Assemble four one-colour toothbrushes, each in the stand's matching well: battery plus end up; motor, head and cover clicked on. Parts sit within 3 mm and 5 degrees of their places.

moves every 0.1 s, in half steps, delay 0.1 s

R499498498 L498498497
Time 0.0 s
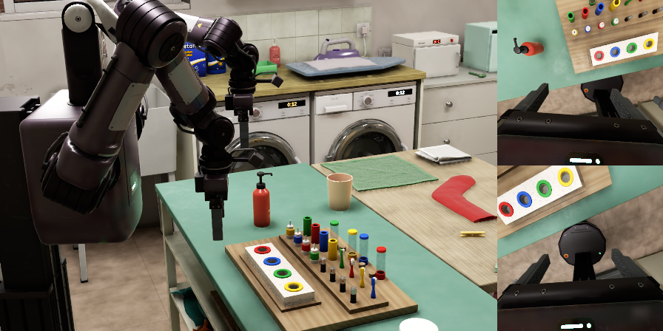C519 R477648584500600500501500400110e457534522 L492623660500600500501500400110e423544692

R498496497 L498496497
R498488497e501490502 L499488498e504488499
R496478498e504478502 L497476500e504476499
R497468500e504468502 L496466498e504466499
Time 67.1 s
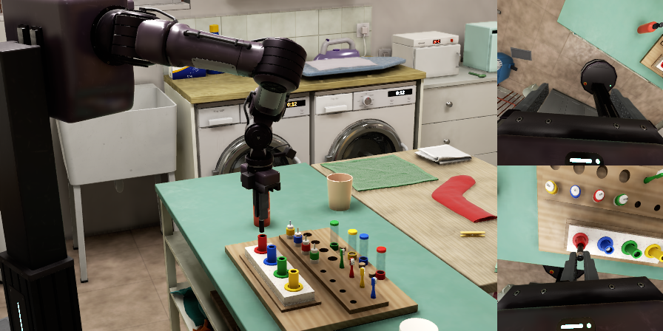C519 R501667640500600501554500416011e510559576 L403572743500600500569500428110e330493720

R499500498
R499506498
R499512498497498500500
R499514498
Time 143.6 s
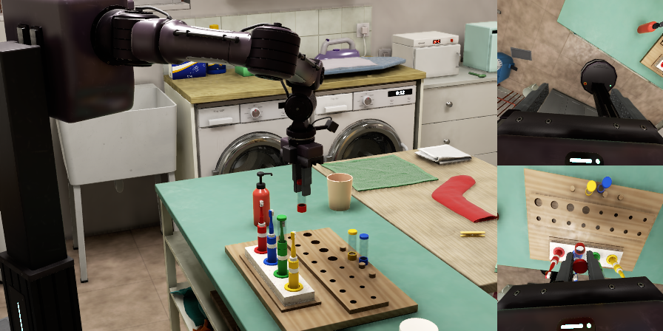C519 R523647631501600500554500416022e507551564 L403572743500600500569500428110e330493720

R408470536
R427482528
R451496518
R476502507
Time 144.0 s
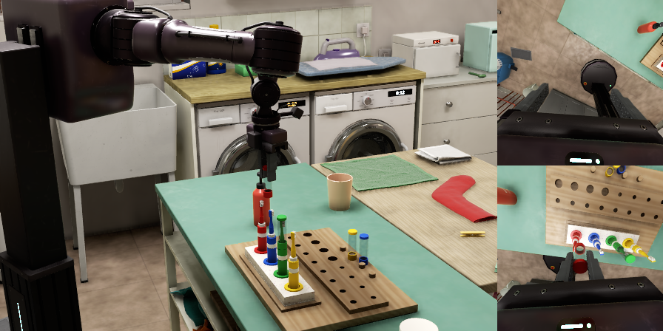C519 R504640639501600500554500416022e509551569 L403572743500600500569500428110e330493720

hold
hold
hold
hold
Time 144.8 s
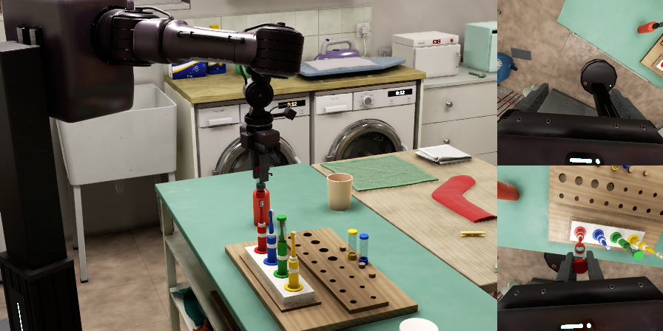C519 R501642640500600500554500416022e509552570 L403572743500600500569500428110e330493720

R499526498
R499542498
R499554498
R497552500
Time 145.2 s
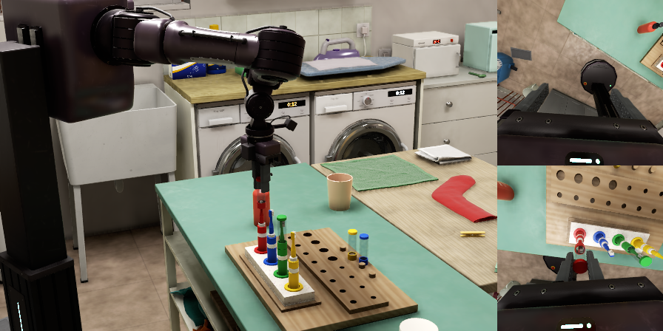C519 R501650640500600500554500416022e510553572 L403572743500600500569500428110e330493720

R497542500
R499530498
R499522498
R498520497
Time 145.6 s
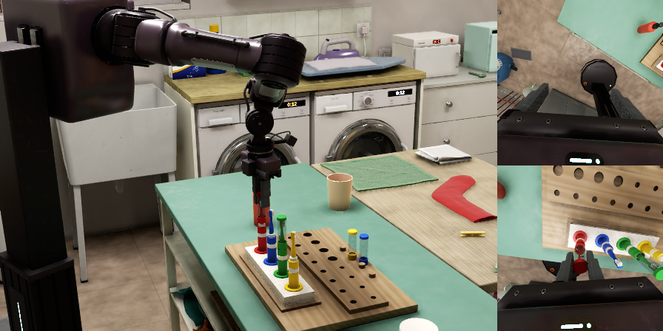C519 R501659640500600500554500416022e510557574 L403572743500600500569500428110e330493720

R498520494
R499520491
R499524491
hold
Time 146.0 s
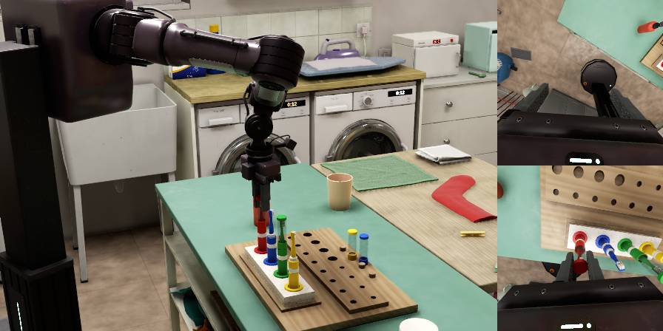C519 R501661640501600500554500416022e510558574 L402572743500600500569500428110e330493720

hold
R500524493
hold
hold
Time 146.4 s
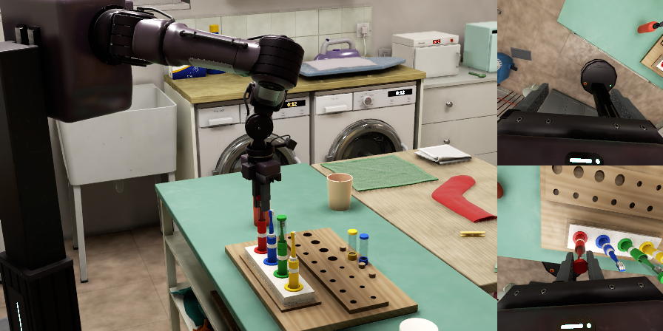C519 R501661640500600500554500416022e510558574 L402572743500600500569500428110e331493720

R499510491
R499500491500500500514
R500498493
hold
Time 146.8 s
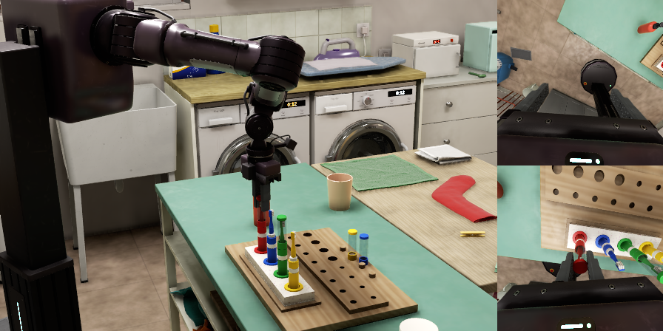C519 R501661639500600500554500416022e510558574 L403572743500600500569500428110e330493720

hold
hold
hold
R498496501
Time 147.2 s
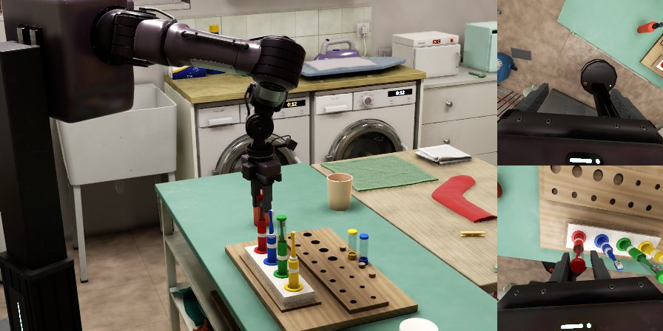C519 R501661639500600500554500416036e510558573 L402572743500600500569500428110e330493720

R500478500500502500500e503486500
R500454500500506500500
R506430498500512500500
R517418496500518500500
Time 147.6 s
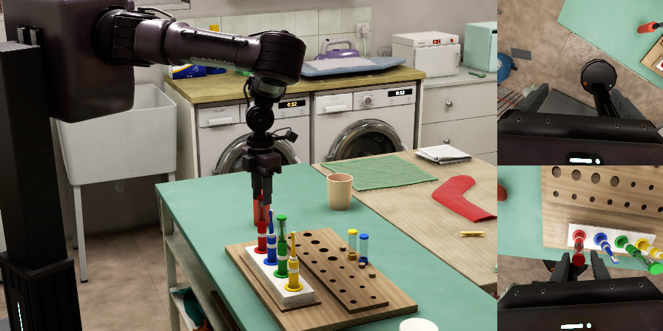C519 R501654639500600500551500414036e510556572 L403572743500600500569500428110e330493720

R543434491500520500500
R571464489500520500500
R588496489500522500500
R595520489500524500500
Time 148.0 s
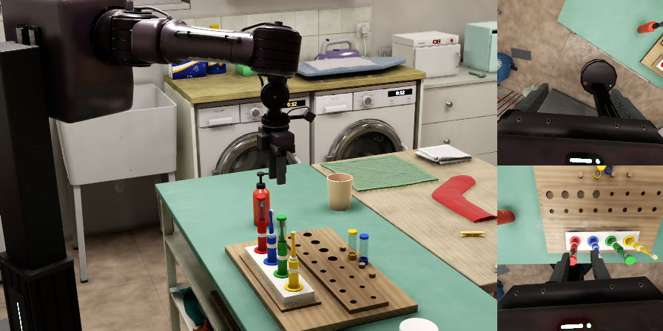C519 R513642637500600500537500407036e508551568 L402572743500600500569500428110e330493720

R594536487500524500500
R588542486500524500500e511508529
R584546487499524498500e512506533
R583548490500524497500
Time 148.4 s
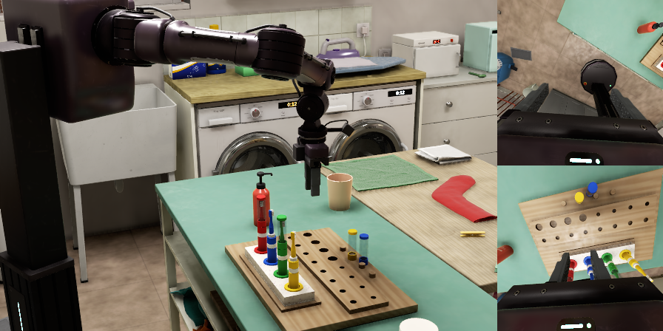C519 R535650635499600500519500402036e509553571 L403572743500600500569500428110e330493720

R582552491502522499500
R579556490500522500500
R576560490499522498500
R572560490500520497500
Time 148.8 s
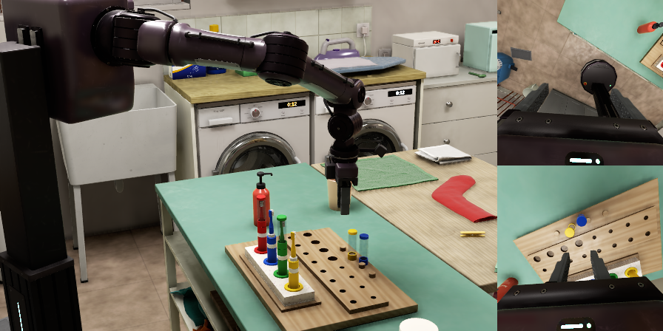C519 R553663633499600500501500400036e512557581 L403572743500600500569500428110e330493719

R551552493500518497500
R528538495500516497500
R510520497502510499500
R500504497
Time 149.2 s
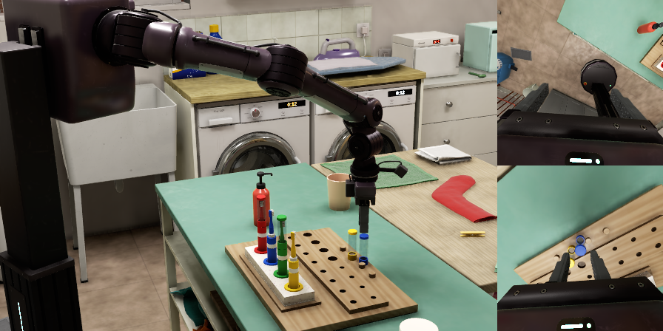C519 R564673632500600500489500401036e512565593 L403572743500600500569500428110e330493719

hold
hold
R498510501
R498526501
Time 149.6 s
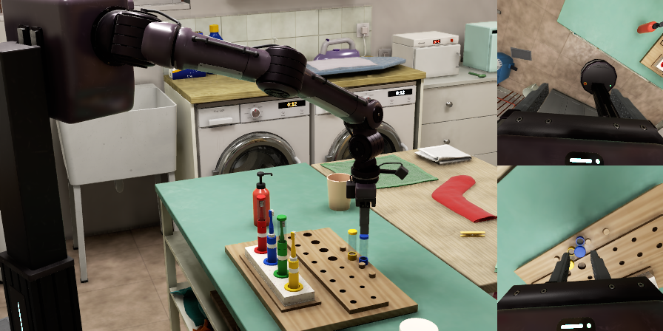C519 R564674632500600501488501401036e512566593 L403572743500600500569500428110e330493719

R497542500
R497550500499500498500
R496538498
R496518498
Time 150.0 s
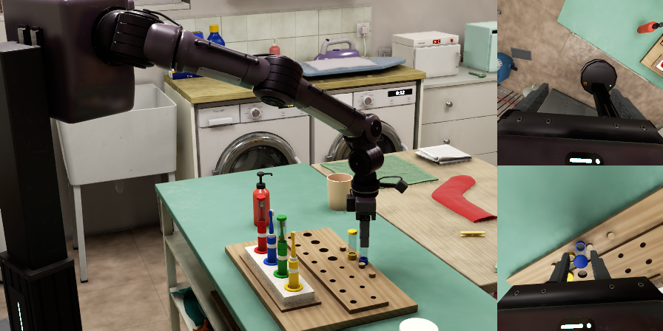C519 R564684632500600500488500401036e510572599 L403572743500600500569500428110e330493719

R498506497500500500500
R496500498
hold
R497496500500500500464
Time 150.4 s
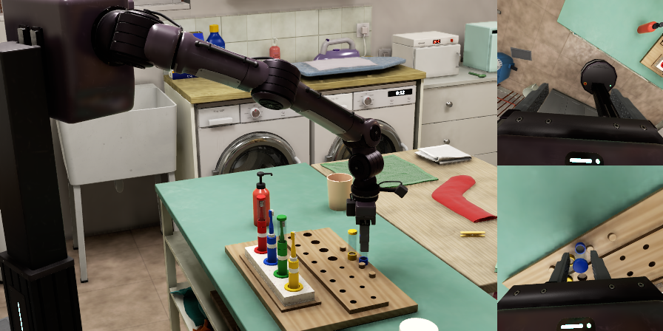C519 R564686632500600500488500401036e509574602 L403572743500600500569500428110e330493719

hold
hold
hold
hold
